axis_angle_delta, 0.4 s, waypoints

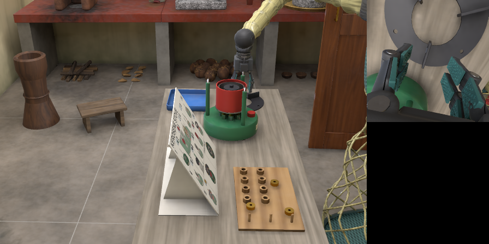R 553 -423 107, 0 0 -100, -97 23 0, 60. Camera 1159 1412 943, -16 -87 -47, -98 19 -2

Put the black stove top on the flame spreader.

position: 0.1 0.1 -4.5; rotation: -0.93 0.36 0.02 0.5; gripper: 3.1
